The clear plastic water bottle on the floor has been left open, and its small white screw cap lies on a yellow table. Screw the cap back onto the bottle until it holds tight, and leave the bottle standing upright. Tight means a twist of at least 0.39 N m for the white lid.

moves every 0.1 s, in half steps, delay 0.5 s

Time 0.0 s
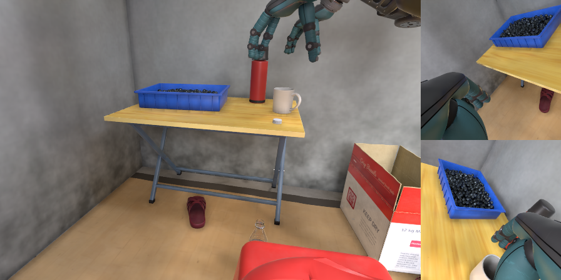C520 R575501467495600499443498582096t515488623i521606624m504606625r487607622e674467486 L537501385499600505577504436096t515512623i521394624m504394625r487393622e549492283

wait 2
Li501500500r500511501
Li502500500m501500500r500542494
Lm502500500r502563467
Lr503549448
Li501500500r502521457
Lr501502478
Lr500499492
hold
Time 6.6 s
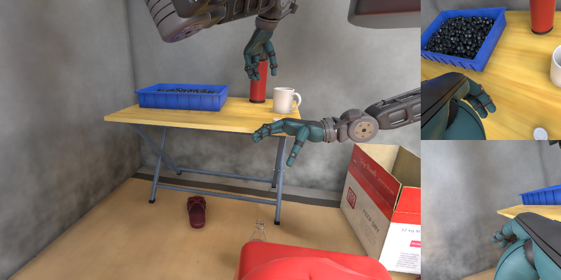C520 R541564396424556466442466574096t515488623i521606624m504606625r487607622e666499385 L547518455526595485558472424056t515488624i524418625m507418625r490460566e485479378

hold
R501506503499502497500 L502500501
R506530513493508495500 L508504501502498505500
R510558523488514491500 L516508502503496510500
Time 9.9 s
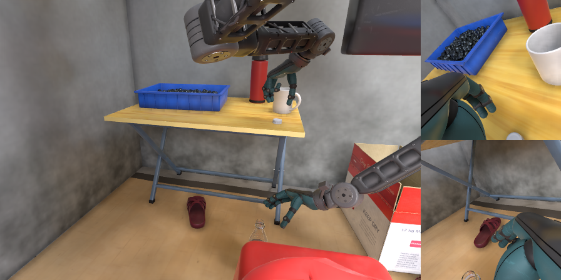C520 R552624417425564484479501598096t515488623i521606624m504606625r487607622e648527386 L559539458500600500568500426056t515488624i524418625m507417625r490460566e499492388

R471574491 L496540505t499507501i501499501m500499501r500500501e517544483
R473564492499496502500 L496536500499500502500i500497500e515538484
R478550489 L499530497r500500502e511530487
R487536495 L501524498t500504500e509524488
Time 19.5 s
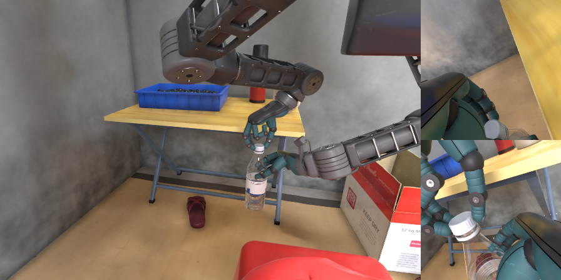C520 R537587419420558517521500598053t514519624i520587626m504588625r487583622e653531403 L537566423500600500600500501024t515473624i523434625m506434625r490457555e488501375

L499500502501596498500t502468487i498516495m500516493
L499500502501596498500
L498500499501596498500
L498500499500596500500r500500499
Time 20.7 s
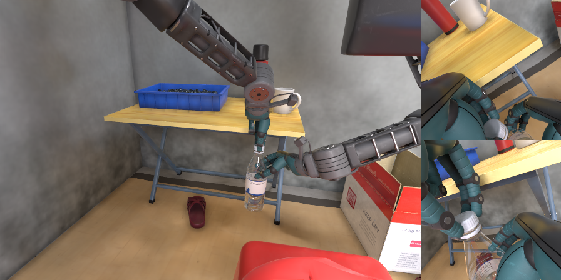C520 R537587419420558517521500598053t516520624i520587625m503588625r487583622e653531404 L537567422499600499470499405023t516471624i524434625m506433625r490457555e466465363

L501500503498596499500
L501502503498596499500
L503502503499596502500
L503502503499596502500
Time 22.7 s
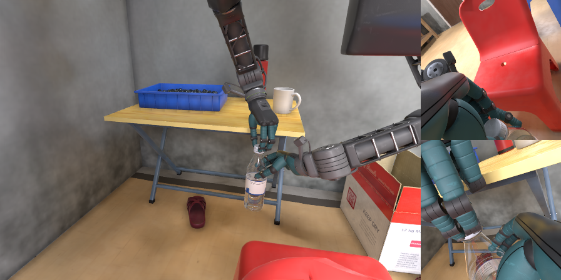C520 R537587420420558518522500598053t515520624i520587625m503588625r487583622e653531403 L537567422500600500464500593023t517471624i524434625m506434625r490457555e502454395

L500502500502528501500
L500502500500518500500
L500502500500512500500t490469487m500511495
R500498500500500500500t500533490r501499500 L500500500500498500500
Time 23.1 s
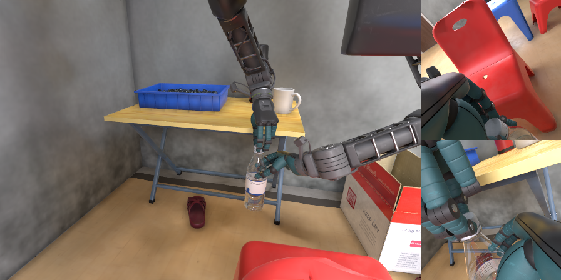C520 R537587420420558517522500598053t515520624i520587625m503588625r487583622e653531404 L537567423500600500496500600022t521471624i523434625m505436624r490457555e502458395

hold
Lt488469486
hold
hold
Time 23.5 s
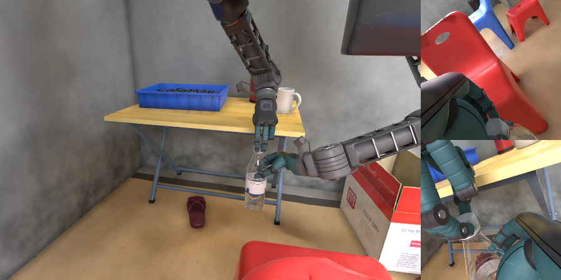C520 R537587420420558518522500598053t516519624i520587625m503588625r487582622e652531403 L537567423500600500513500599022t522472624i523433625m506436624r490457555e502461395

L500500500500488500500
L498500499500474500500t495477492i499513496m501509497e473518487
R498500499500496500500 L497500501500478500500t497492498i500505499m501503499
R498500499m502488499r500497500 Lt501501500i500499500m500499500
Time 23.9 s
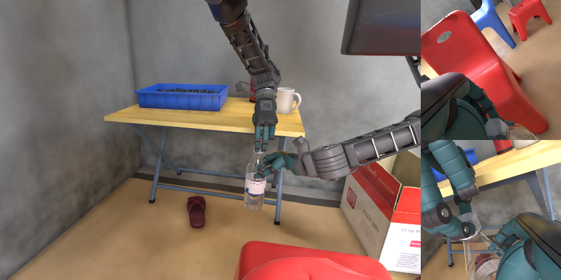C520 R537587420421558519523500597053t516519624i520587625m503588625r487582622e652531403 L537567422500600500510500600022t521471624i523433625m505436624r490457555e502461395

Lt501503500i499497500m499498500
Lt500504500i499495500m499496500
R502498501 Lt497510500i500491500m500491500r500502504
Lt496508500i501491500m501490500r500501505
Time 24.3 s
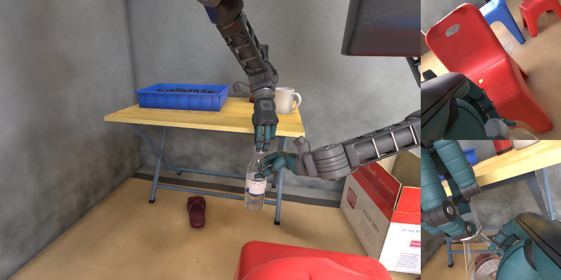C520 R537587420421558518523500597053t515519624i520587625m503588625r487583622e652531403 L537567422500600500498500600023t519472624i523433625m505435625r490457555e499463394

Rm501487498r500495499 Lt496505500i501497500m501495500r500501505
R500502500 Lt497506500i500497500m501495500r500501506
R501520498500496500500e500498500 L500498500t498514500i500489500m501487500r500501505e493504497
R501544496500492500500e490506515 L500492500r500501504e488506493
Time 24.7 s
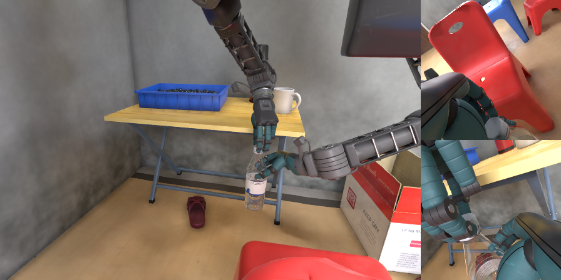C520 R537587420420558517522500598053t514519624i521587625m504588625r487583622e653532403 L537567423500600500497500600031t521476624i523428625m505431625r490457555e498464393

R502572494500486500500e485512533 L501486498e486504492
R505590493502480501500t504533489r501496500e491508522 L498482499e486502492
R509600495502474501500e480518544 L499480502e486500492
R514604493501472498500e475522559 L500480500e486500492
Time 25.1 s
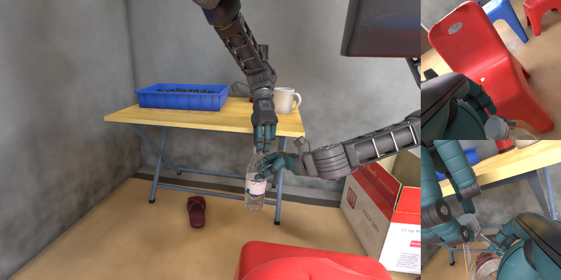C520 R537589419420558516520500598053t513519624i521587625m504588625r487583621e653532403 L537567423500600500497500600055t516488624i524418625m506419625r490459564e498464393

R516606498501468498500e484512541 L500480500e486500492
R518604498501468498500e464518548 L499480502e488502493
R517604494499470497500e449522553 L500484500e488506493
R513602499501474498500e436524543 L500488500e490508494
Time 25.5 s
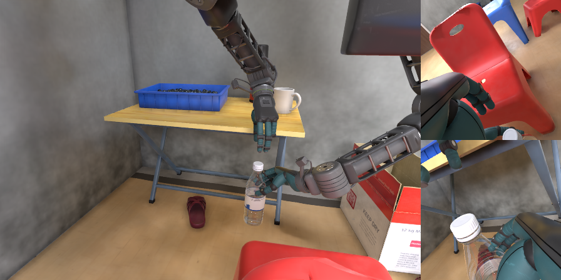C520 R537604418418557508510500600053t514519624i521587625m504588625r487583621e650533407 L536564423500600500497500600070t515496624i524411625m506411625r490460566e495464392

R510596497499478497500 L500494500
R506584496501484498500 L498496499e492514493
R504566495501490498500 Le490518492
R500552494501494498500
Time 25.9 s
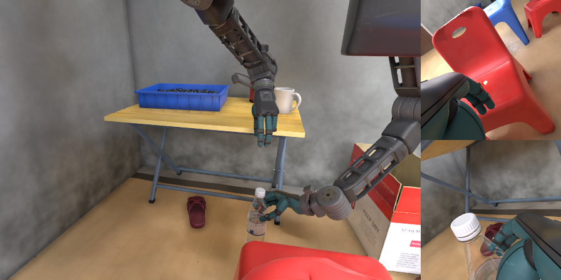C520 R541625415419558490488499599053t514519624i521587625m504588625r487583622e644538417 L537560422500600500497500600070t515496624i524411625m506411625r490460566e493464390

R500536496
R500522500500498500500
Le497506497
hold
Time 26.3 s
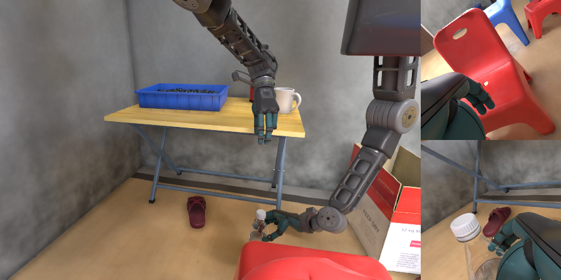C520 R543646414422558479473499596053t514519624i521587625m504588625r488583622e626543422 L537559423500600500497500600070t515496624i524411625m506411625r490460566e490468388

R503502499499500497500
L501500498
hold
hold
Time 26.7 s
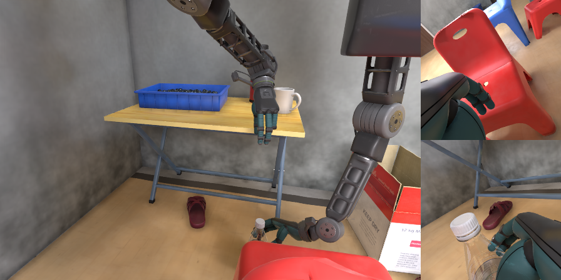C520 R542651414422558477471499596053t515520624i521587625m505588625r488583622e618545420 L537559423500600500497500600070t515496624i524411625m506411625r490460566e490468388

hold
R500500500
hold
hold
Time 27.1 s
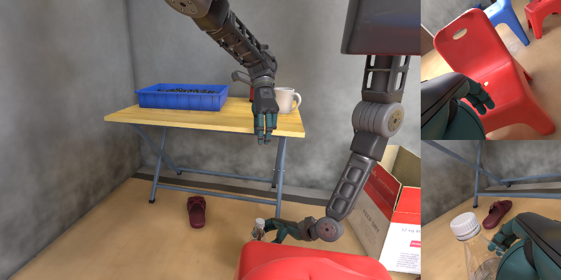C520 R542651414422558477471500596053t516520624i521587625m505588625r488583622e617544420 L537559423500600500497500600070t515496624i524411625m506411625r490460566e490469388

hold
R500500500
hold
hold
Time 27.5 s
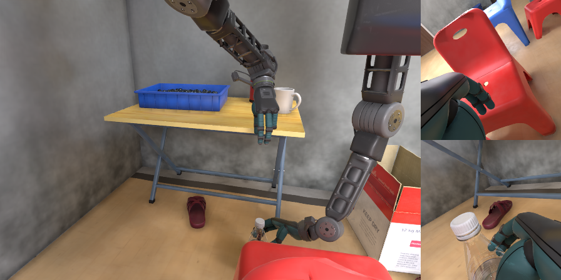C520 R542651414422559477471500596053t516520624i521587625m505588625r488583622e618544420 L537559423500600500497500600070t515496624i524411625m506411625r490460566e490469388

hold
Rt502524494i499486499m500491499r500498500
Rt500507499i500496500m500497500r500499500
Rt500499500i500501500m500501500r500501500
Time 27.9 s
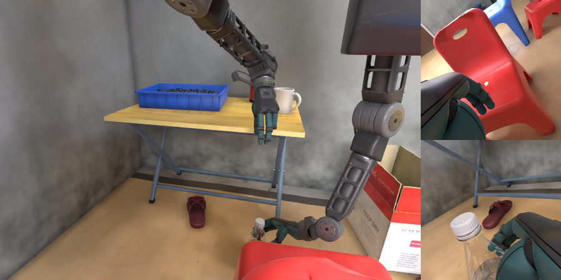C520 R542651414422559477471500596053t516520624i521587625m505588625r488583622e618544420 L537559423500600500497500600070t515496624i524411625m506411625r490460566e490469388

Rt500497500i500503500m500503500r500504500
Rt500495500i500505500m500505500r500506500
Rt500475499i500514500m500518500r500515500
Rt499477499m500514500
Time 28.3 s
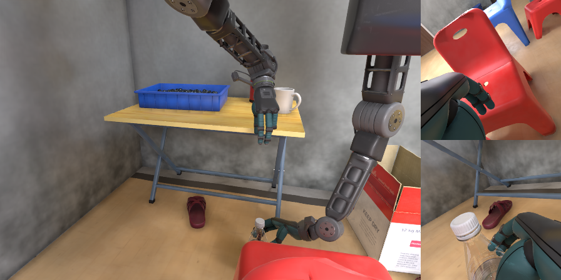C520 R542651414422559477471500596054t516519624i521587625m504588625r488583622e618544420 L537559423500600500497500600070t515496624i524411625m506411625r490460566e490469388

Rt499486499i500506499m500505499
R502496501t500491499i500503499m500502500r500509500
R508484501m500502500r500507500
R516468502r500506500
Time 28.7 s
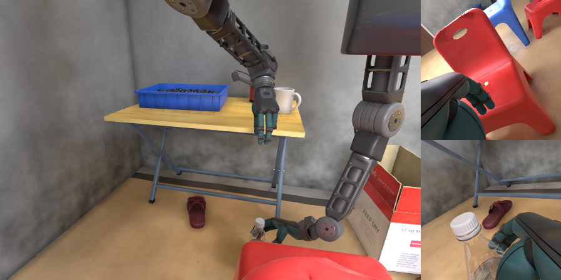C520 R542651414422559477471500596074t516508625i521597626m504597626r488591622e618544420 L537559422500600500497500600070t515496624i524411625m506411625r490460566e490469388

R528444507
R533424509
R534408511
R530402510e599456533
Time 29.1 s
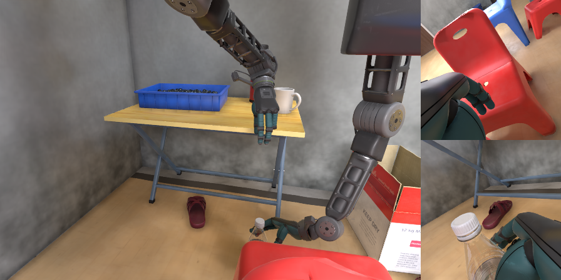C520 R542651414422559477471500596096t515490624i521602625m504605626r488604622e618544420 L536559423500600500497500600070t515496624i524411625m506411625r490460566e490469388

R523404507e583456531
R517414505
R514432503
R510450502
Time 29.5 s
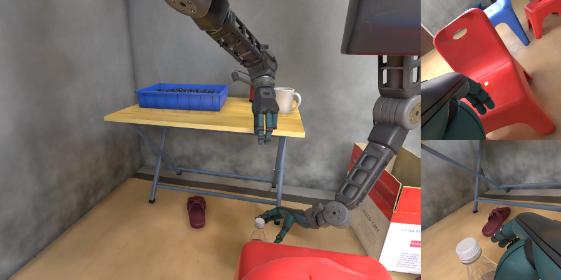C520 R549636415423559477471500596096t515488623i522606624m504606625r488607622e642538427 L537559423500600500497500600070t515496624i524411625m506411625r490460566e490469388

R504472501
R500490500
hold
hold
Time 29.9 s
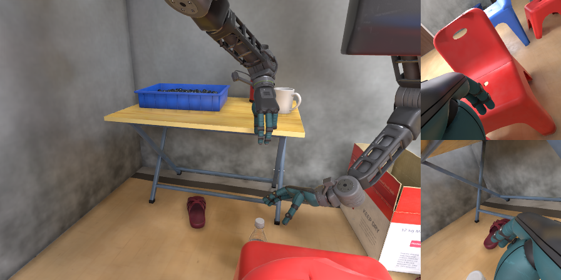C520 R553618417423559477471500596096t515488623i522606624m504606625r488607622e656530431 L537559423500600500497500600070t515496624i524411625m506411625r490460566e490469388

R500500500
hold
hold
hold
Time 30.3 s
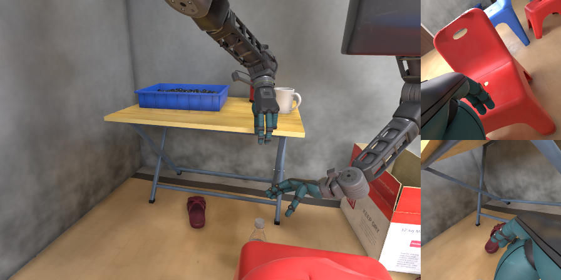C520 R554614417423559477471500596096t515488623i522606624m504606625r488607622e659528432 L537559423500600500497500600070t515496624i524411625m506411625r490460566e490469388

hold
hold
hold
hold
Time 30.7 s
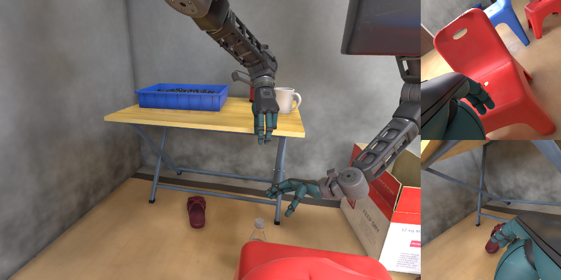C520 R554614417422559477471500596096t515488623i522606624m504606625r488607622e659528432 L537559423500600500497500600070t515496624i524411625m506411625r490460566e490469388

hold
hold
hold
hold
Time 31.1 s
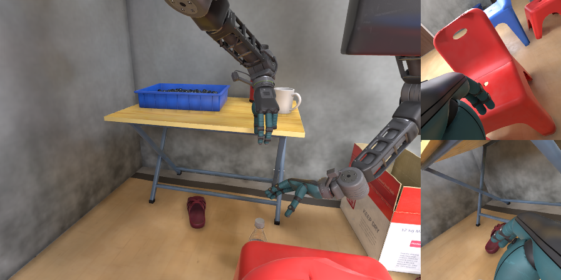C520 R554614417422559477471500596096t515488623i522606624m504606625r488607622e659528432 L537559423500600500497500600070t515496624i524411625m506411625r490460566e490469388

done
